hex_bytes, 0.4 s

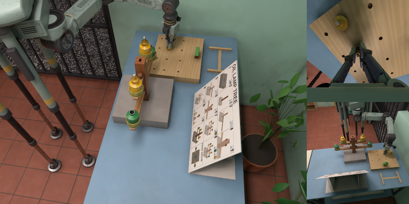R 59 959 1078, 0 100 0, 78 0 -63, 9. Base. Camera 1033, -3 82 58, 100 4 0

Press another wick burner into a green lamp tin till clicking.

800801740800800800FFF800800800
